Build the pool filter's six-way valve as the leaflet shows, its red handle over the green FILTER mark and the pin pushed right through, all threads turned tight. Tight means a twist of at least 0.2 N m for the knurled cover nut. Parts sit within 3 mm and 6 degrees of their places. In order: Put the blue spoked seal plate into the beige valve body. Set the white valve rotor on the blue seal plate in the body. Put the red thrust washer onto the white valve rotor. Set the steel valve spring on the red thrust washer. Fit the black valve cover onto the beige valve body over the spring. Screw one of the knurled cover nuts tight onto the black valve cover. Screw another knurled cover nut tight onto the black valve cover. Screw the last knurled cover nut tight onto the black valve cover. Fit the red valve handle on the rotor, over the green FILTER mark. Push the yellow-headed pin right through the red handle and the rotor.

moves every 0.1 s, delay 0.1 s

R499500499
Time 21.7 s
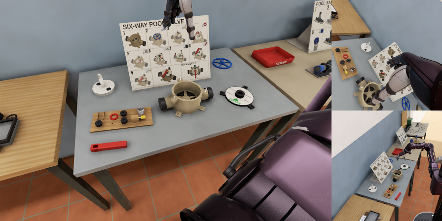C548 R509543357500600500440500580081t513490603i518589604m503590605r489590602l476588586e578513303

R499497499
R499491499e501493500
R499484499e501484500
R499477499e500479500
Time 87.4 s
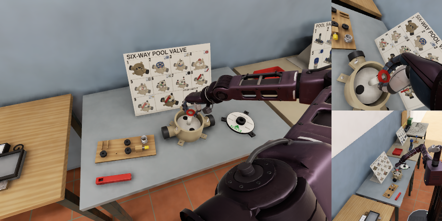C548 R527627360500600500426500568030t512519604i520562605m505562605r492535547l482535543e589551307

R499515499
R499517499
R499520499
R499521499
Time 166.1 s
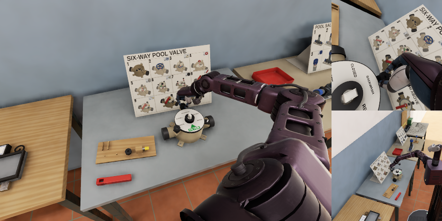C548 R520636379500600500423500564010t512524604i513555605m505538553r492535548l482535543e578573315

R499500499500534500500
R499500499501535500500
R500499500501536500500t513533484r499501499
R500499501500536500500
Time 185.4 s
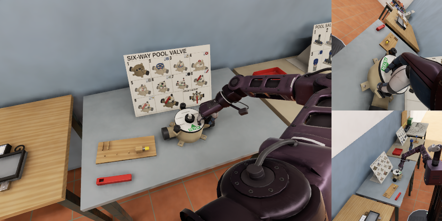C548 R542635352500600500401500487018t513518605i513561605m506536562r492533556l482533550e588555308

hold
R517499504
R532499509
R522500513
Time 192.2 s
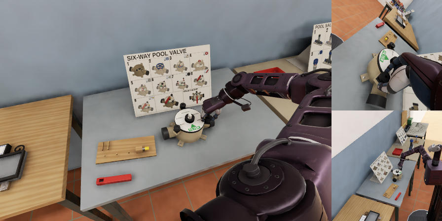C548 R546636358500600500401500487018t513518604i512561606m506536562r492533556l482533550e586557310

hold
R499499500500495500500
R499498500500490500500
R499498499500488500500
R499499499500488500500
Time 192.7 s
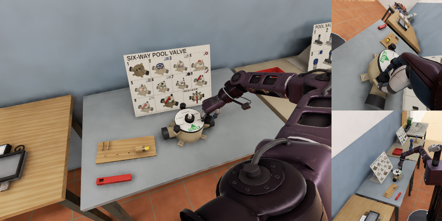C548 R546635358500600500402500480018t513518604i512561606m506536562r492533556l482533550e585558311

R499500499500493500500
hold
hold
Rt500505500i500494500
hold
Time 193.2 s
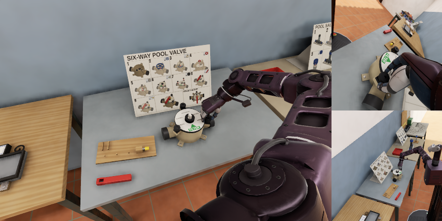C548 R546635358500600500405500469018t513518604i512561606m506536562r492533556l482533550e584560312

Rt500505500i500494500
Rt500499500i501495500
Rt501513497i502485496m500500499r500500499l500500499
Rt503526490i505474488m500500497r500500497l500500498
Rt504536483i507466481
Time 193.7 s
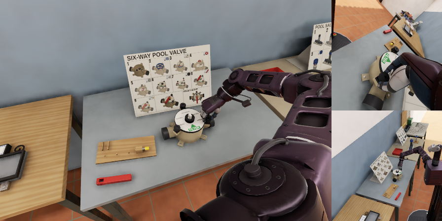C548 R546635358500600500405500470012t513521605i512555606m506536562r492533556l482533550e584560312

Rm500500497l500500498
Rt504535483i507466481m500500497r500500498l500500498
Rr500500498
Rm500500497r500500498l501501498
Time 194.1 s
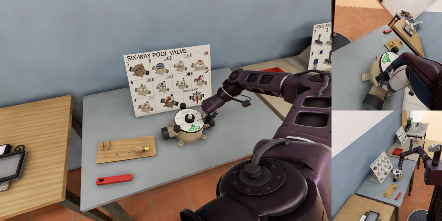C548 R546635358500600500405500470009t513523604i513554605m506536559r492533553l482533547e584560312

hold
Rm500500497r500500498l500501498
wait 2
Rm500501498r500501498l500500498
R499499499500506500500
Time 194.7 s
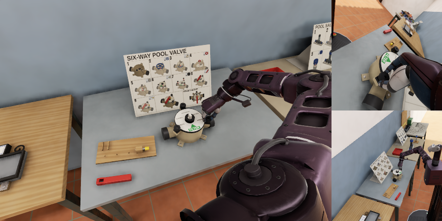C548 R546635358500600500405500470009t513523604i513554605m506536554r492533549l482534544e584560312

R499499499500520500500
R499499499500530500500
R500499500500534500500t507535483r499501499l500501500
R500499500500535500500
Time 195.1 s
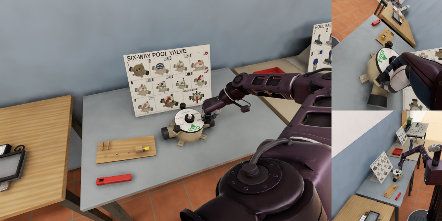C548 R545635357500600500400500501009t507524604i514554605m506537553r492534548l482534543e587556309

R500499501501535499500t513534483
R500499502501533499500
R501499502501529500500t520534484i505468482r500501500e508495490
R502499502501525500500t522534483e507500491
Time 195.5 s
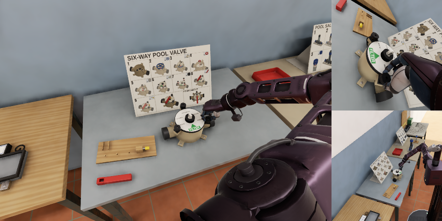C548 R545636357500600499410501544007t500525602i516552605m506537553r491535547l482535543e591549305

R502498503501521500500t524534483
R503498502501514499500t525535482
R503499502500507499500
R503498502500505499500
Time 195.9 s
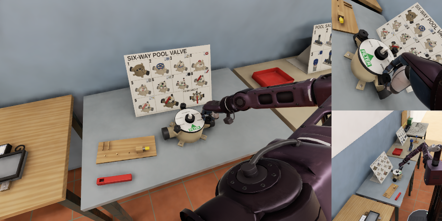C548 R545636357500600500426500568007t499525602i516551605m506537553r491536547l482535543e593548302

R499499499501499500500
hold
hold
Rt526536482i505471484
